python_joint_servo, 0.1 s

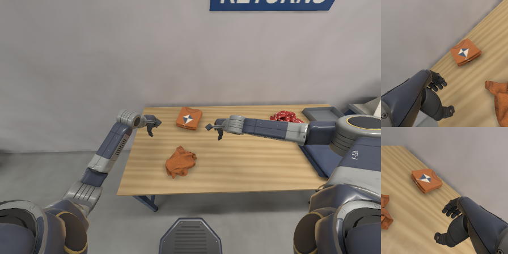R joints 41 86 -113 93 43 -48 73, 564 -157 1041, 3 0 -100, 100 7 3, 52, tips 15 13 125, 21 80 126, 4 80 126, -13 81 122, -28 82 110. L joints 44 42 -59 89 28 -73 15, 579 212 1052, 1 0 -100, -99 11 -1, 52, tips 15 -13 124, 21 -80 126, 4 -80 125, -13 -81 121, -27 -83 109. Torso joints 755. Base. Head 0 49. Camera 114 1 1613, 66 0 -75, 0 -100 0
right.servo_j([0.708, 1.494, -1.974, 1.622, 0.754, -0.836, 1.275])
right.gripper.move(0.052)
right.move_thumb(0.015, 0.013, 0.125)
right.move_index(0.021, 0.080, 0.126)
right.move_middle(0.004, 0.080, 0.126)
right.move_ring(-0.013, 0.081, 0.122)
right.move_little(-0.028, 0.082, 0.110)
left.servo_j([0.760, 0.735, -1.036, 1.553, 0.486, -1.268, 0.269])
left.gripper.move(0.052)
left.move_thumb(0.015, -0.013, 0.124)
left.move_index(0.021, -0.080, 0.126)
left.move_middle(0.004, -0.080, 0.125)
left.move_ring(-0.013, -0.081, 0.121)
left.move_little(-0.027, -0.083, 0.109)
torso.move(0.755)
base.move(0.000, 0.000, 0.000)
head.move(-0.001, 0.851)

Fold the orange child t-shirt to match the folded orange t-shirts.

right.servo_j([0.670, 1.505, -1.960, 1.566, 0.835, -0.837, 1.226])
right.move_index(0.021, 0.081, 0.126)
right.move_ring(-0.012, 0.081, 0.122)
right.move_little(-0.028, 0.083, 0.110)
left.servo_j([0.757, 0.731, -1.038, 1.526, 0.481, -1.255, 0.261])
left.move_thumb(0.015, -0.014, 0.124)
head.move(0.002, 0.851)
